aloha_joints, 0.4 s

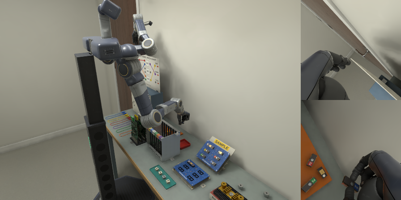R joints 57 27 -90 81 24 -48 -4, 485 -127 108, 1 -10 -99, 84 54 -5, 4, tips 18 33 106, 18 60 108, 6 45 62, -10 42 56, -22 42 51. L joints -33 103 47 98 -112 -92 -3, 391 382 645, 0 0 -100, -25 -97 0, 96, tips 15 12 123, 21 -106 124, 4 -106 125, -13 -107 122, -28 -104 102. Torso joints 775. Base. Camera -238 -1166 846, 38 84 -39, 90 -43 -5
[-0.573, 1.805, 0.815, 1.716, -1.958, -1.602, -0.056, 1.00, 0.015, 0.012, 0.123, 0.021, -0.106, 0.124, 0.004, -0.106, 0.125, -0.013, -0.107, 0.122, -0.028, -0.104, 0.102, 0.987, 0.465, -1.569, 1.412, 0.415, -0.830, -0.066, 0.05, 0.018, 0.033, 0.106, 0.018, 0.060, 0.108, 0.006, 0.045, 0.062, -0.010, 0.042, 0.056, -0.022, 0.042, 0.051, 0.775, 0.000, 0.000, 0.000]

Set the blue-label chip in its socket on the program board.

[-0.573, 1.805, 0.815, 1.716, -1.958, -1.602, -0.055, 1.00, 0.015, 0.012, 0.123, 0.021, -0.106, 0.124, 0.004, -0.106, 0.125, -0.013, -0.107, 0.122, -0.028, -0.104, 0.102, 1.081, 0.355, -1.529, 1.462, 0.152, -0.927, 0.189, 0.00, 0.018, 0.040, 0.103, 0.019, 0.052, 0.104, 0.006, 0.044, 0.063, -0.010, 0.042, 0.056, -0.022, 0.042, 0.051, 0.775, 0.000, 0.000, 0.000]
